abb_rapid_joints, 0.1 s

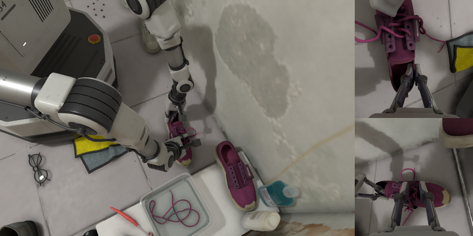R joints 96 -4 76 93 -38 62, 637 -75 101, 25 63 -74, 65 -67 -35, 26. L joints 96 -20 75 52 -30 -87, 538 6 63, -11 -35 -93, -85 -45 27, 4. Torso joints 30. Camera 648 -360 947, -8 40 -91, 95 32 5
T_ROB_R: MoveAbsJ [95.7,-4.4,75.6,92.6,-37.6,61.8], vmax, fine, tool0;
T_ROB_R: g_MoveTo 26.5;
T_ROB_L: MoveAbsJ [96.2,-20.0,74.7,51.7,-30.2,-87.4], vmax, fine, tool0;
T_ROB_L: g_MoveTo 3.6;
Set_torso [30.0];

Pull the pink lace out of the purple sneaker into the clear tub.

T_ROB_R: MoveAbsJ [94.1,-4.6,73.9,92.5,-37.4,62.3], vmax, fine, tool0;
T_ROB_L: MoveAbsJ [96.2,-20.0,74.8,52.3,-30.1,-88.2], vmax, fine, tool0;
T_ROB_L: g_MoveTo 0.4;
